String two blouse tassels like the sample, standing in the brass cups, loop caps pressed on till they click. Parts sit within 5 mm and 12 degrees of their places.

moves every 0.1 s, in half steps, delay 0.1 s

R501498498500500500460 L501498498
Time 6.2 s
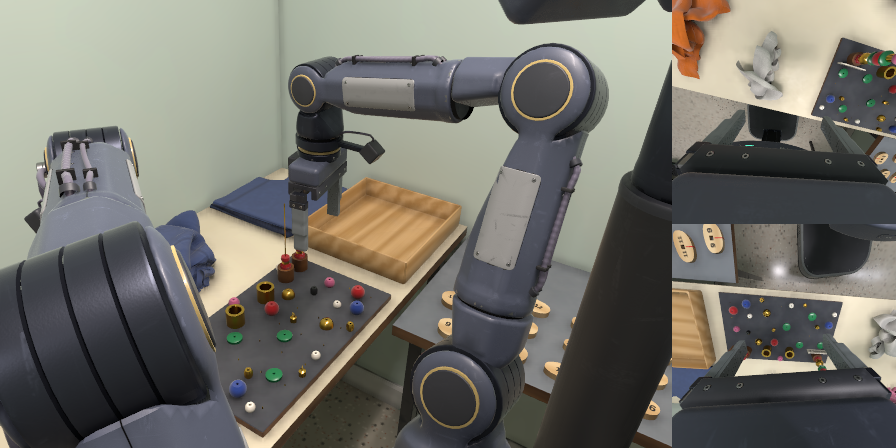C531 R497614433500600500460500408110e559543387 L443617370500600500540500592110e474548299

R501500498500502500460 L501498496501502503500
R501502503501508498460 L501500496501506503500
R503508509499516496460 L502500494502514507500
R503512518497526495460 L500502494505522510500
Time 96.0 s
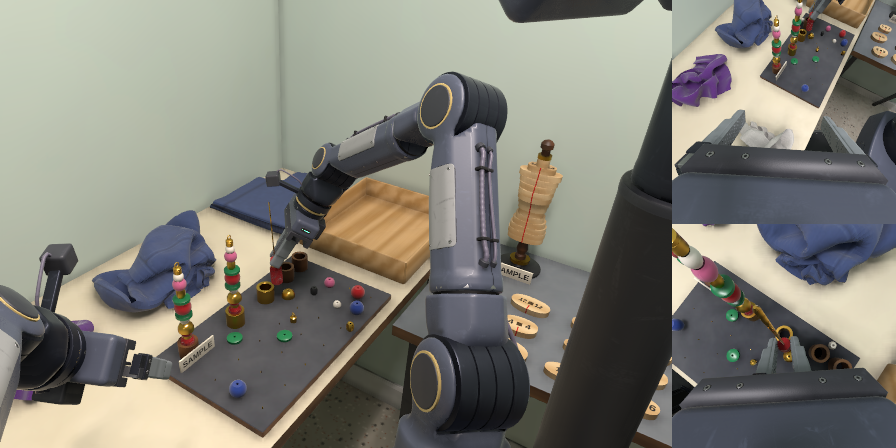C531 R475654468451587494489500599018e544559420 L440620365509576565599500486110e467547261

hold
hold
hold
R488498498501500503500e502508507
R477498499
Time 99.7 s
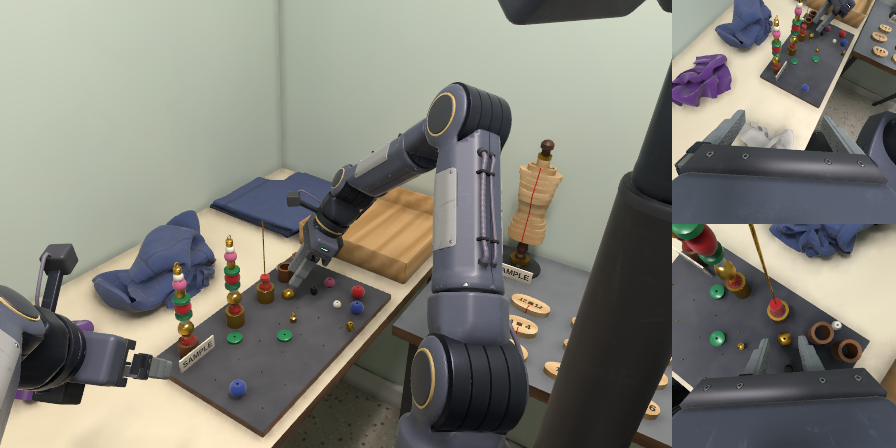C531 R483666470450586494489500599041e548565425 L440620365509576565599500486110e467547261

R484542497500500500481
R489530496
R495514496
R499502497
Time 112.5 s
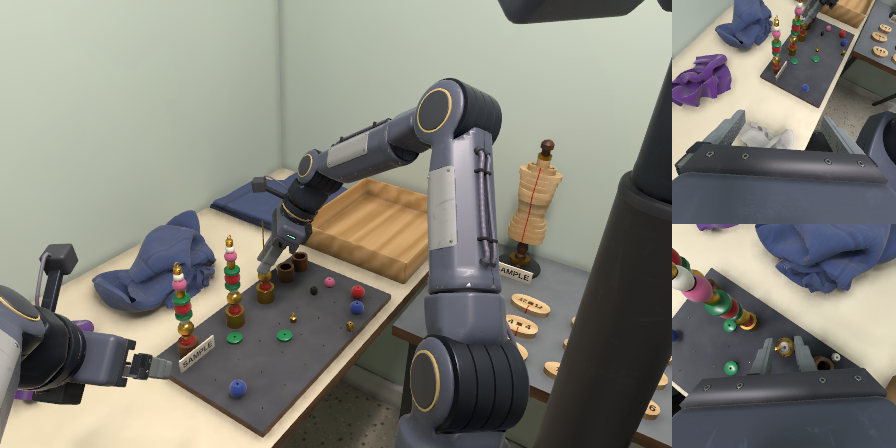C531 R469656467451587495489500599029e544562423 L440620365509576565599500486110e467547261

R547488502
R559488499
R556492488
R545498470
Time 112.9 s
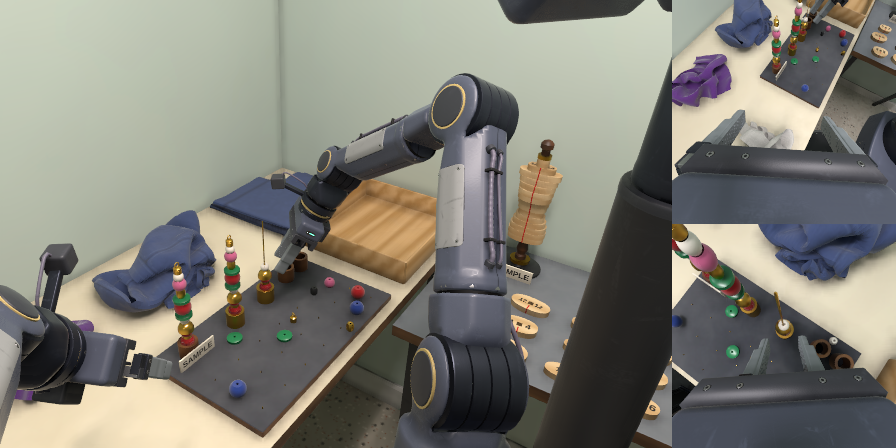C531 R479654468450587495490499599041e548560420 L440620365509576565599500486110e467547261

R528506444
R515514423
R509520411
R505526409
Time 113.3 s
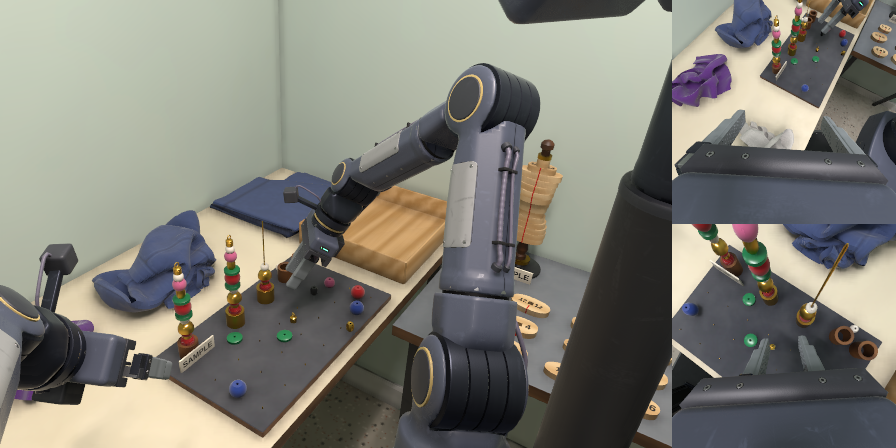C531 R484657455450587495489499599041e552555414 L440620365509576565599500486110e467547261

R503530421
R503530444
R503524463
R501516477
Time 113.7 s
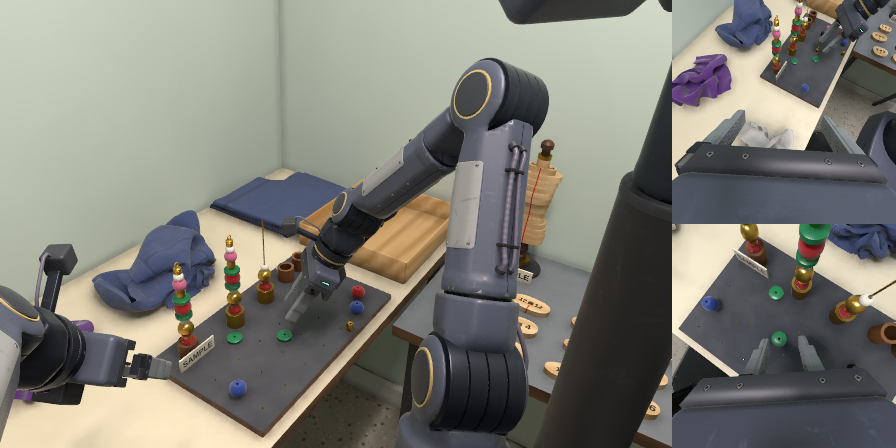C531 R484663440450587495489499599041e553553410 L440620365509576565599500486110e467547261

hold
hold
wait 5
R503500499
hold
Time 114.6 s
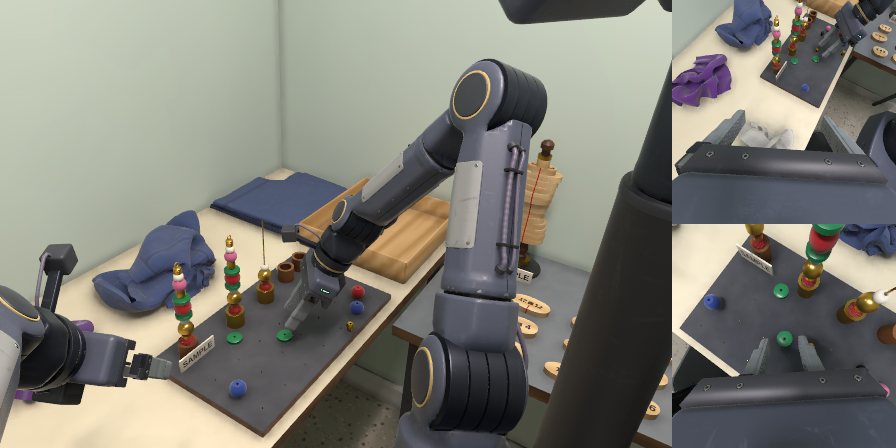C531 R484665439451587495489500599041e553553411 L440620365509576565599500486110e467547261

hold
hold
R494514498
R488530498
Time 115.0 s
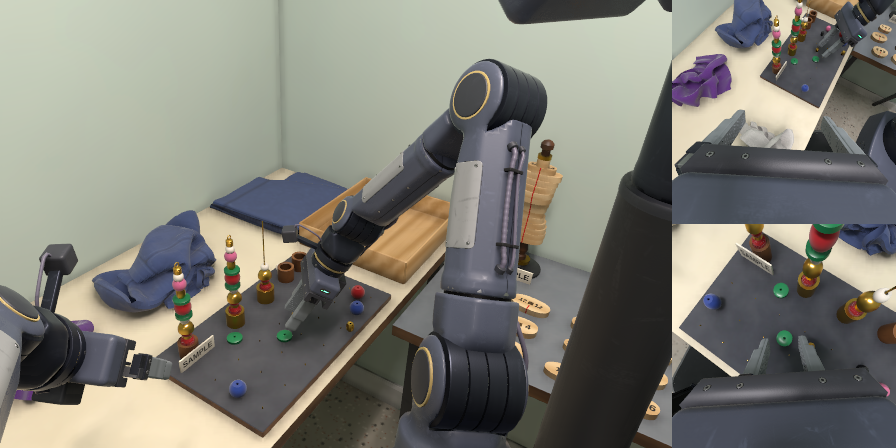C531 R484666439451587495489500599041e552554412 L440620365509576565599500486110e467547261

R484542497
R485542495500500500482
R489528496
R496514499
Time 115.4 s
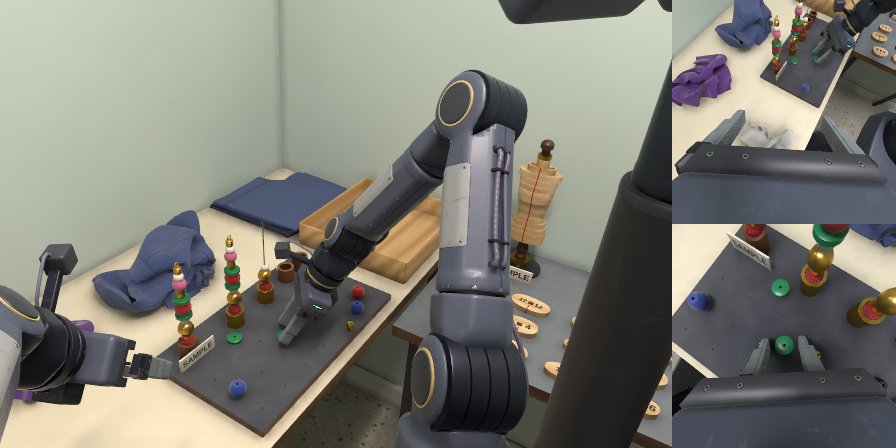C531 R481674439451587495489500599041e549559419 L440620365509576565599500486110e467547261

hold
R501500498
hold
hold
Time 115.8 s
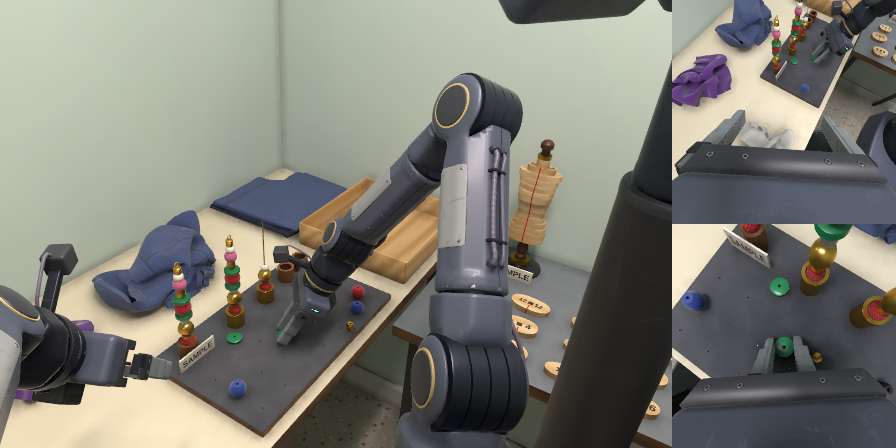C531 R480675439451587495489500599026e549560420 L440620365509576565599500486110e467547261

R501498498500500500495
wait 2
R501484498
R500464500
R500438515e511472464
R499418531
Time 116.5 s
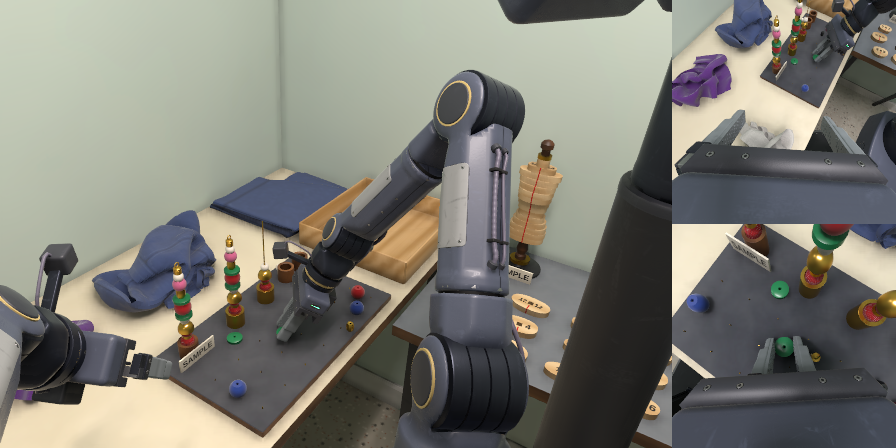C531 R480672439451587495489500599026e549558417 L440620365509576565599500486110e467547261

R500406548
R497402556500498500500
R498402562
R499404565
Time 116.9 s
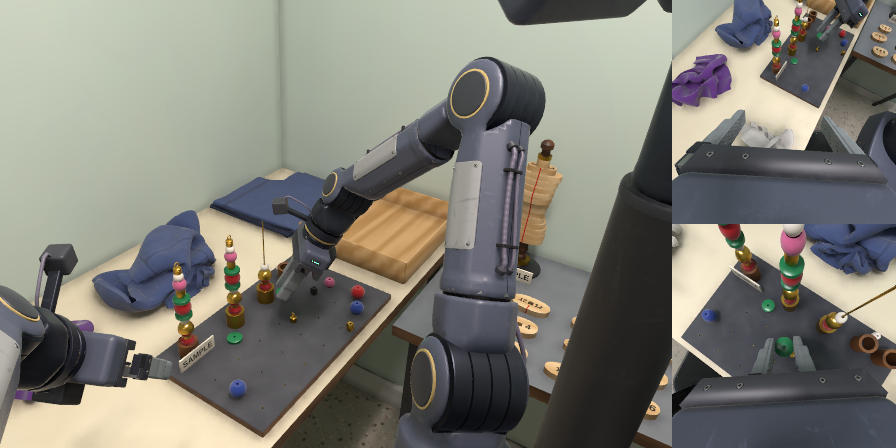C531 R480651450451587494489500599026e551551408 L440620365509576565599500486110e467547261

R494412561
R485420556
R479436546
R481450536
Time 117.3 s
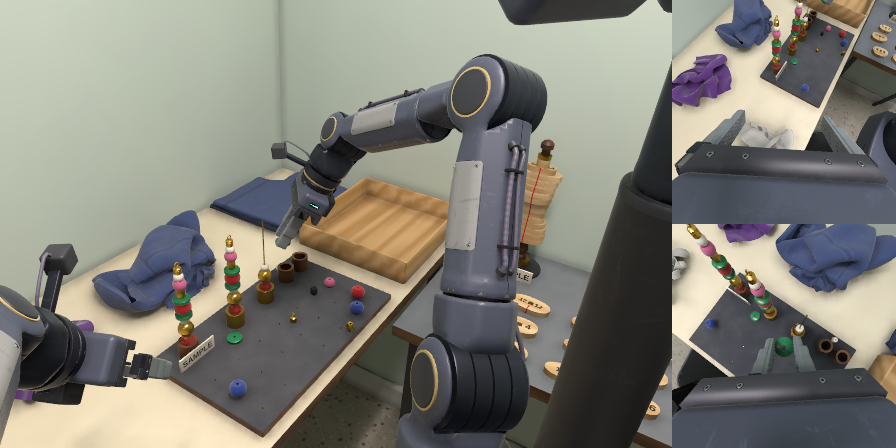C531 R478634461451587494489500599026e551551408 L440620365509576565599500486110e467547261

R487468523
R491480514
hold
hold
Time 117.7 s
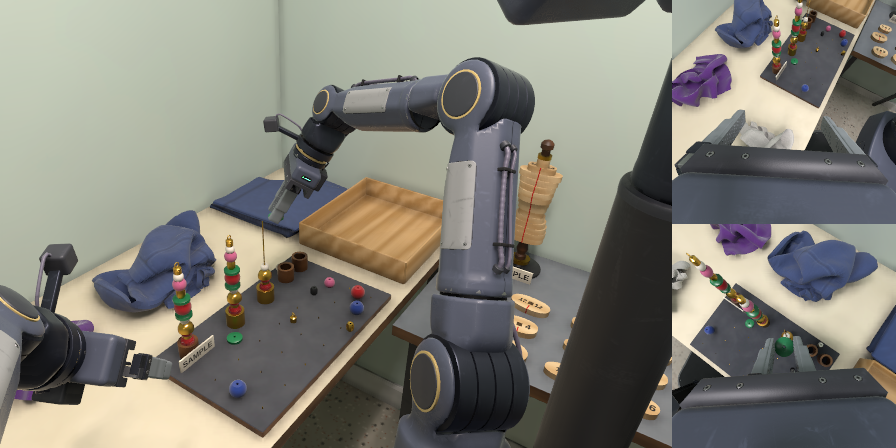C531 R475627468451587494489500599026e549553411 L440620365509576565599500486110e467547261

hold
R501496498
hold
hold
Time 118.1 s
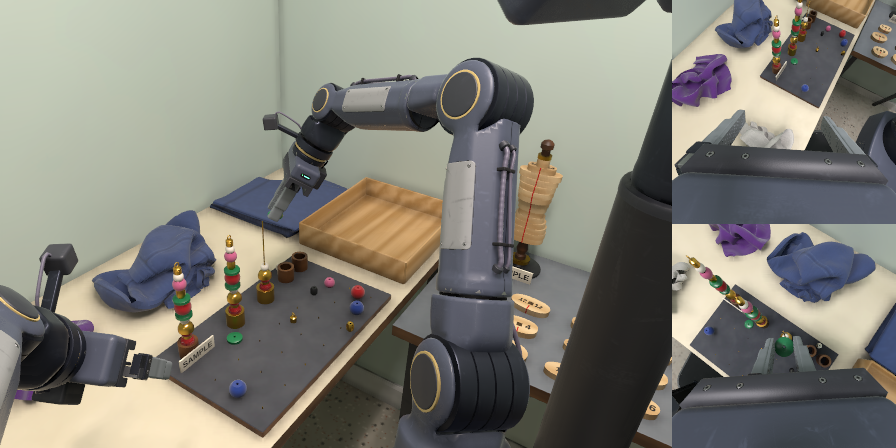C531 R475626468451587494489500599026e548553411 L440620365509576565599500486110e467547261

hold
R487498496
R475500494
R473500494
R478502495
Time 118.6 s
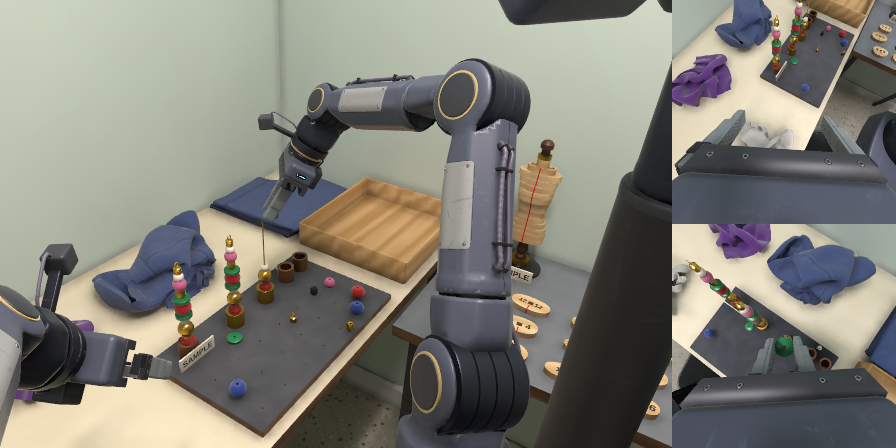C531 R472627468451587494489500599026e547553412 L440620365509576565599500486110e467547261

R489502496
R496506499
R499512497
R501520496499500502500
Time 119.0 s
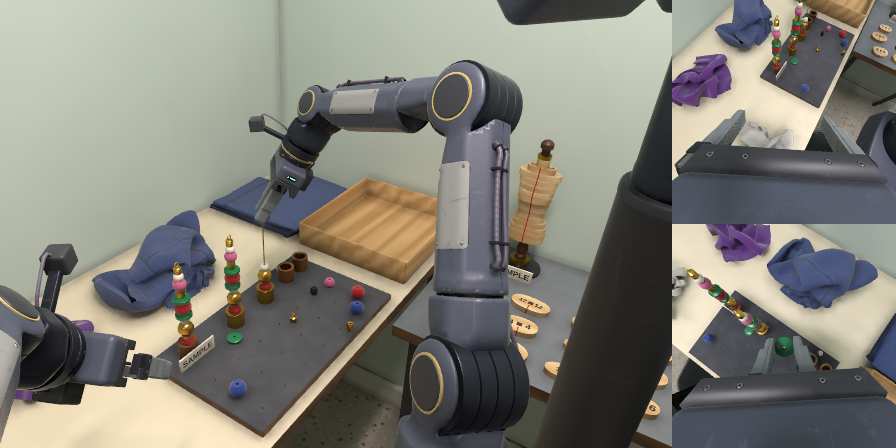C531 R469628467451587494489500599026e546554413 L440620365509576565599500486110e467547261

R501538496e503510516
R503556499e502516521
R501572498e496522526
R501582498e493526529
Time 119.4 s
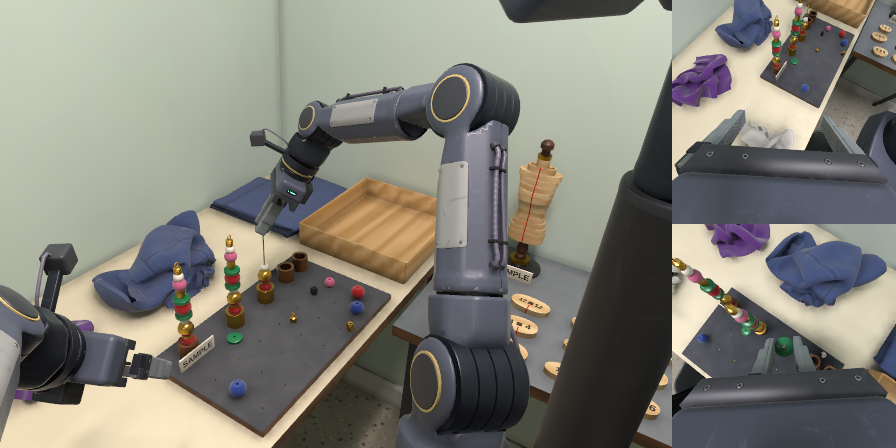C531 R469638467450586494489500599026e546558417 L440620365509576565599500486110e467547261

R501572498
R503554499502500501515
R503532497
R501516496
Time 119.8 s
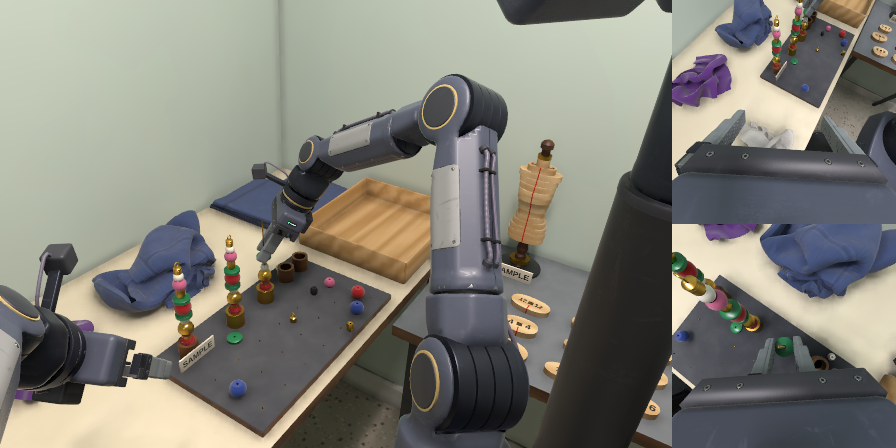C531 R469652467450586494488500599026e545562422 L440620365509576565599500486110e467547261

R501504498
hold
hold
hold
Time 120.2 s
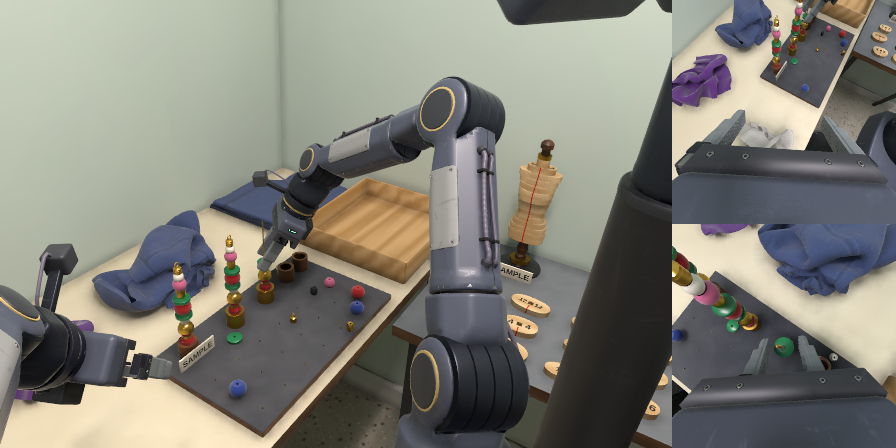C531 R469653467450586494489500599041e545562422 L440620365509576565599500486110e467547261

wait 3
R513496498
R529492501
R555488505
R577488507
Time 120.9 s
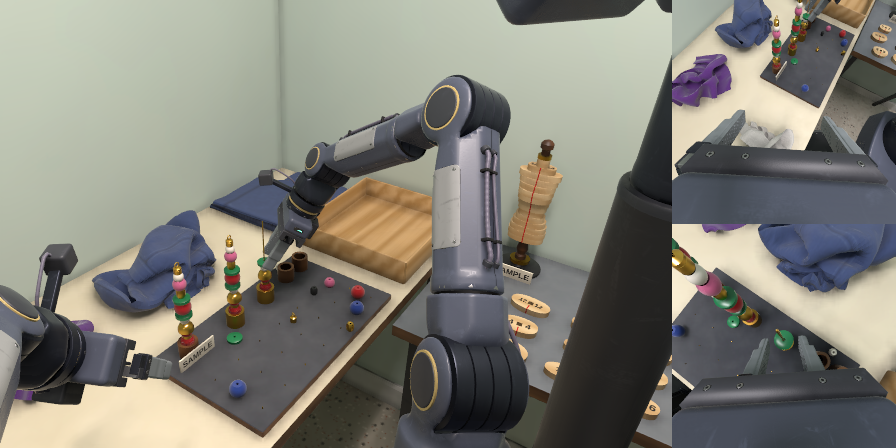C531 R473652468450586494488500599041e546561421 L440620365509576565599500486110e467547261

R594496506
R601504506
R603514505
R603520505
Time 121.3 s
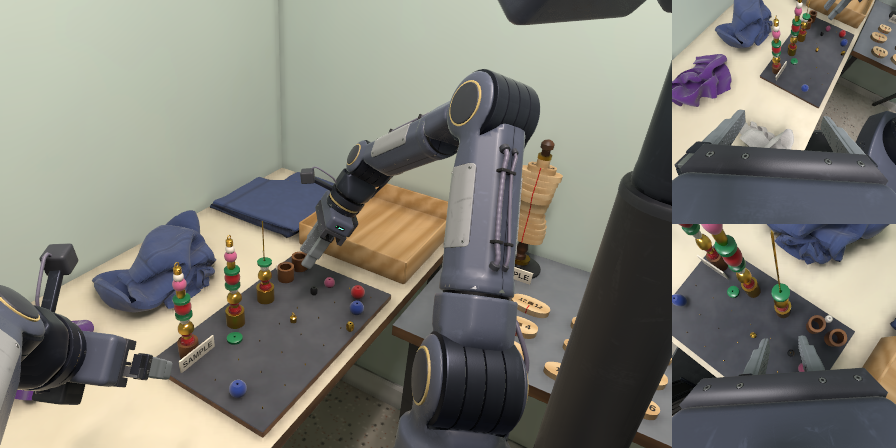C531 R495653470450586495489499599041e555557416 L440620365509576565599500486110e467547261

R599528504e532504499
R593532504e532510504
R575534502
R556532501499500497500
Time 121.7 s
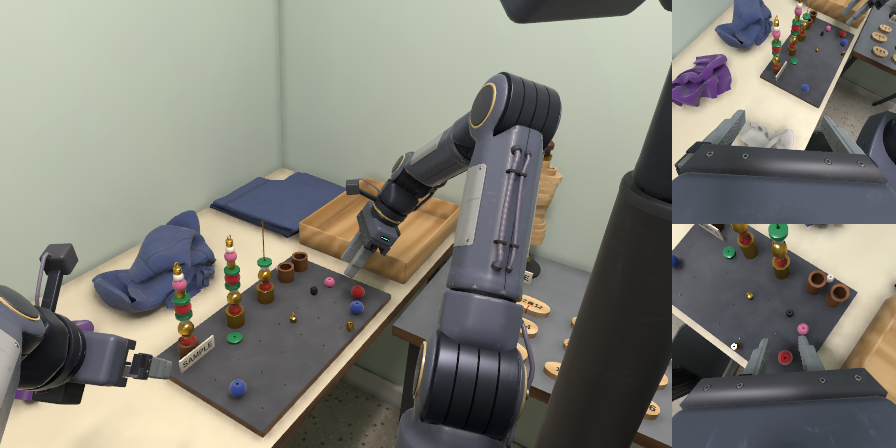C531 R513659471450586495489499599041e560558416 L440620365509576565599500486110e467547261

R535522501
R523512501
R511506497
hold
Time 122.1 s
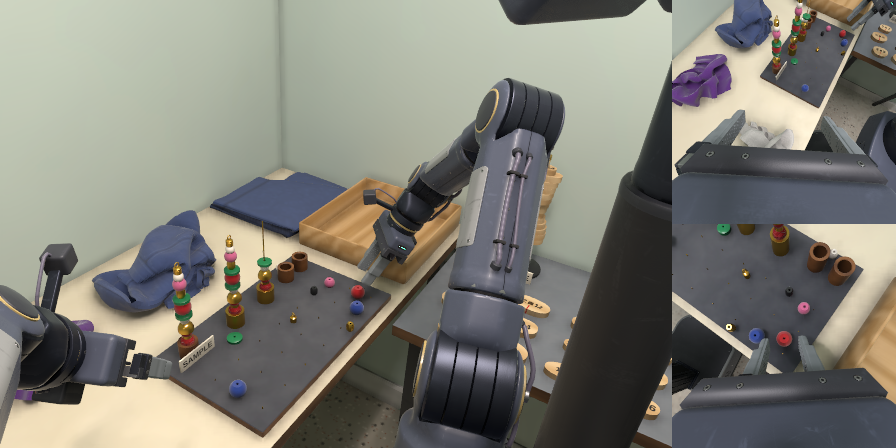C531 R520664471450587494489500599041e563561418 L440620365509576565599500486110e467548261

R501498498
hold
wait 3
R495514496
R489530496
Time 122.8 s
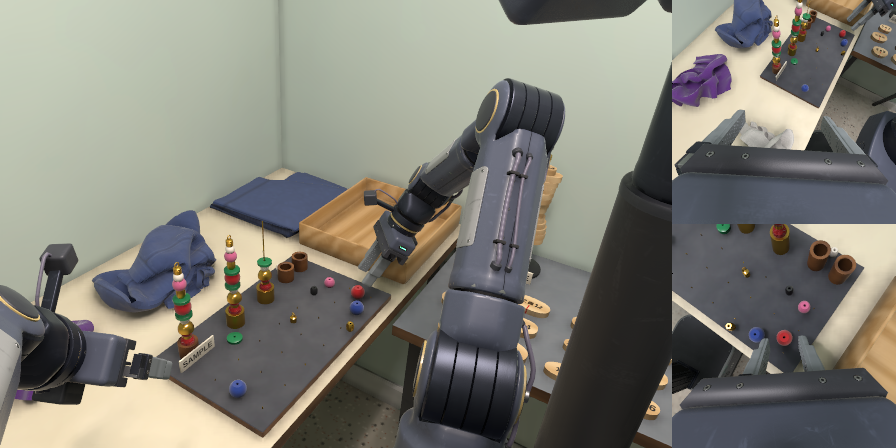C531 R520664471451587494489500599041e563561418 L440620365509576565599500486110e467547261

R484540497
R483540495502500501481
R489530495
R495514496
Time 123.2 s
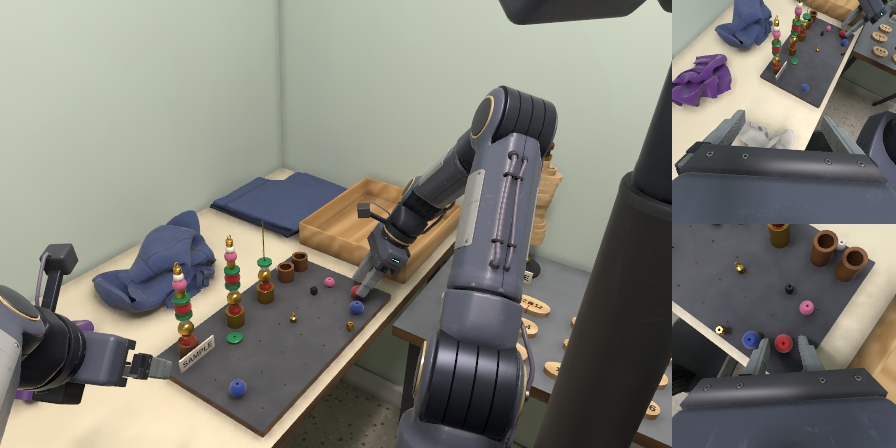C531 R517672471451587494489500599041e562565422 L440620365509576565599500486110e467548261

hold
hold
R501498498
hold
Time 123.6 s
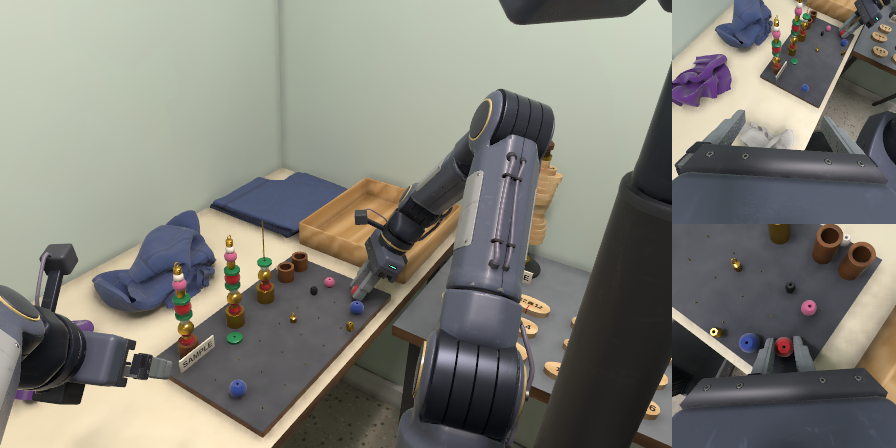C531 R516674471450587495489500599026e562566423 L440620365509576565599500486110e467547261

hold
R501498498500500500495
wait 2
R501484498
R499468497500502500500
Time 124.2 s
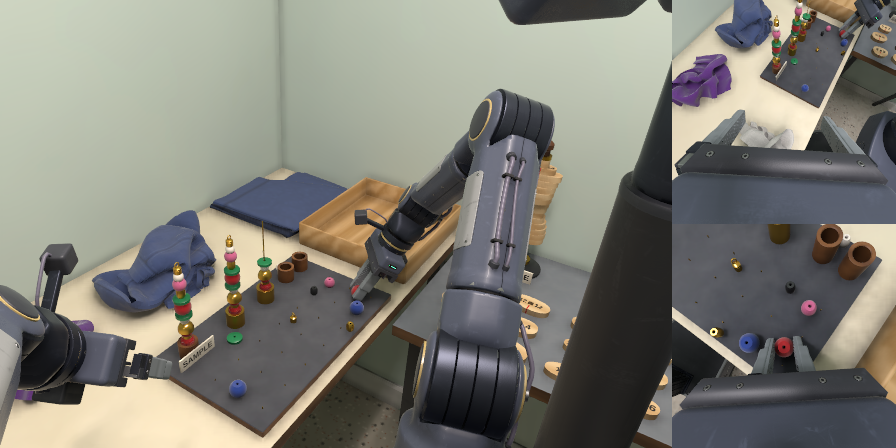C531 R516673471450587494489500599026e562565423 L440620365509576565599500486110e467548261

R487442496500506500500
R469424492500512500500
R449416490500518500500
R434418490500526500500
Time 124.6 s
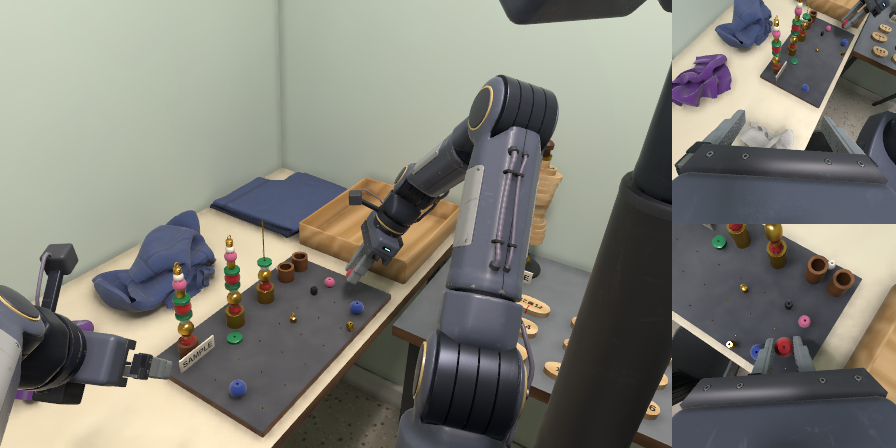C531 R510659470450587499497500600026e559557415 L440620365509576565599500486110e467547261

R424418489500530500500
R423424486499530502500
R418422487499532502500
R420424488500530500500
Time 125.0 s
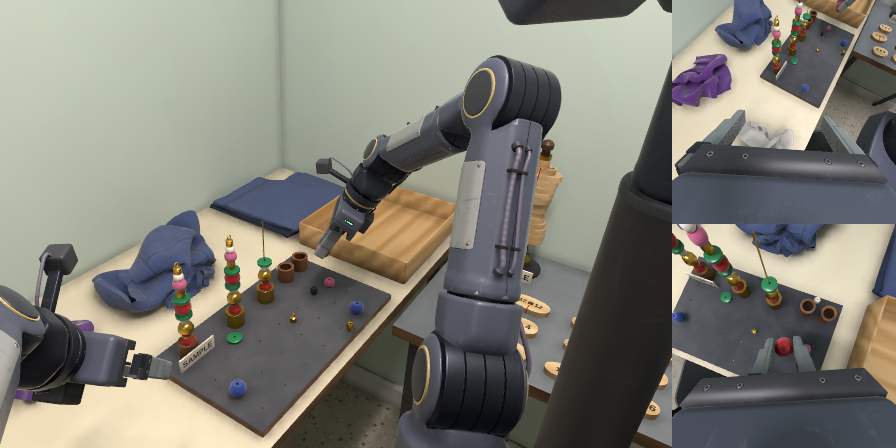C531 R493643468451587509519500598026e554550405 L440620365509576565599500486110e467547261

R426430488502528501500
R436438491501524503500
R446448492499518502500
R459460491500512500500
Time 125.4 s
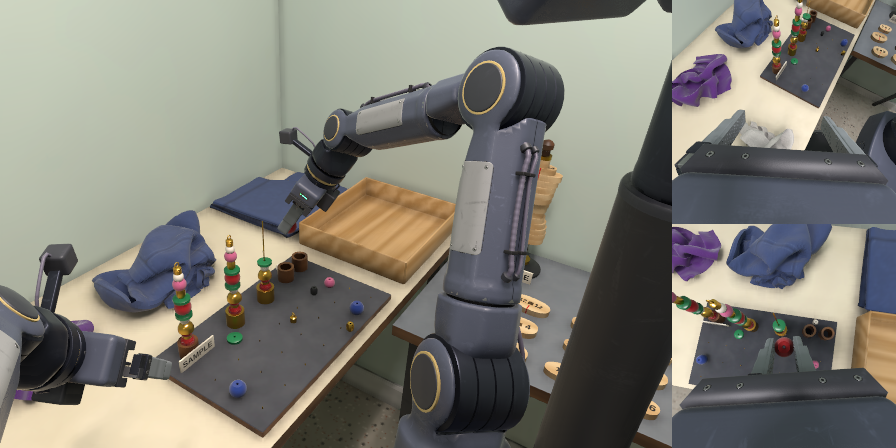C531 R480631466453586518535500594026e552547400 L440620365509576565599500486110e467547261

R473472494500508500500
R483482495500506500500
R492492498
hold
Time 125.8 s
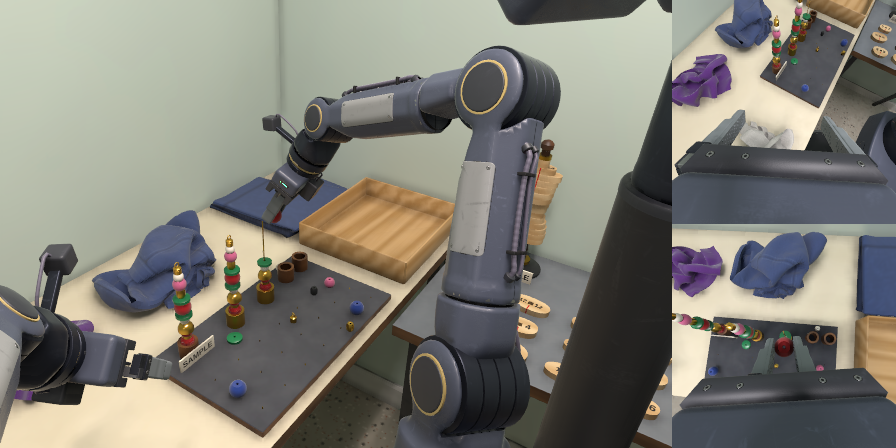C531 R474626465454587520540500592026e551547400 L440620365509576565599500486110e467547261

hold
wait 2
R491498503
R478498510
R474500511
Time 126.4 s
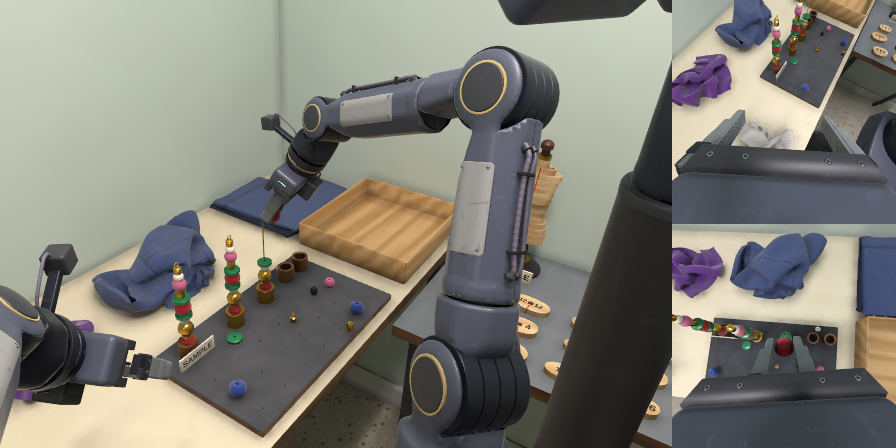C531 R473626466454587520540500592026e551547401 L440620365509576565599500486110e467547261

R479500506e493510521
R489502503
R497504501
R499510497
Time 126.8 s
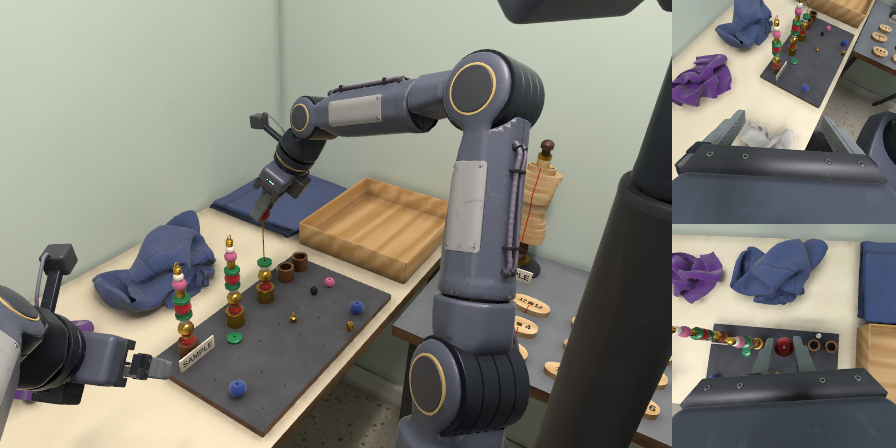C531 R469626468454587520540500592026e549549405 L440620365509576565599500486110e467547261

R501520498
R501534498
R503550499
R501566496
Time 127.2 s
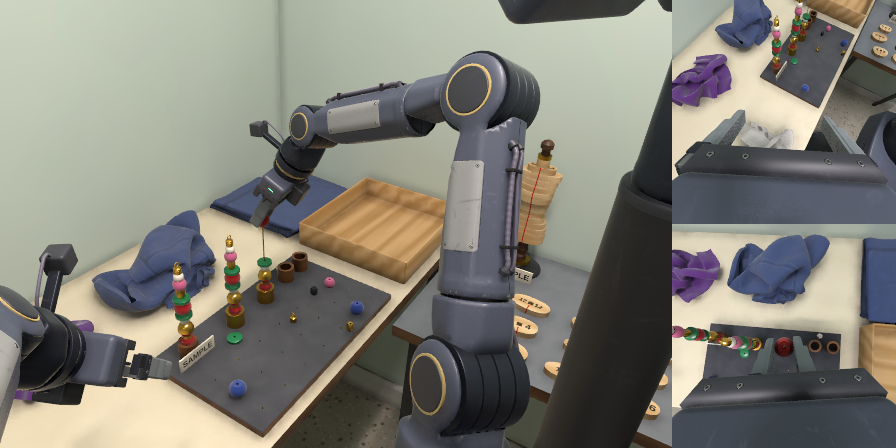C531 R468632468454587520540500592026e548551407 L440620365509576565599500486110e467547261

R501572498
R503562499
R503548499500500500515
R501530496
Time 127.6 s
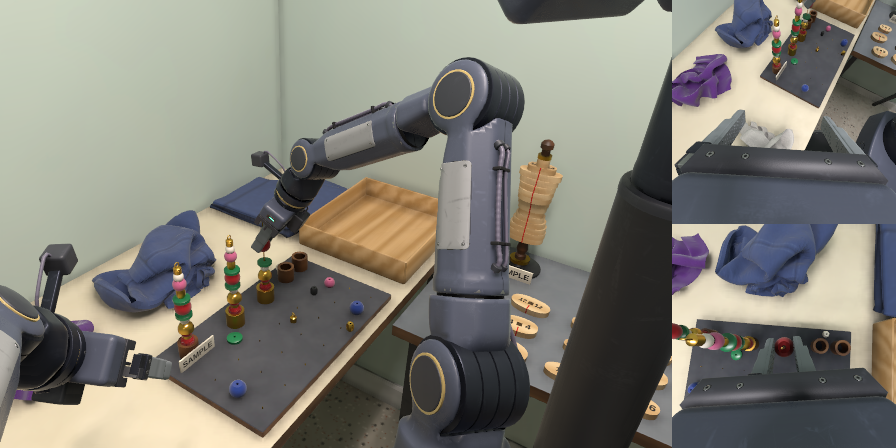C531 R469645468454587520540500592026e546553412 L440620365509576565599500486110e467547261

R501514498
R501506498
R503500499
hold
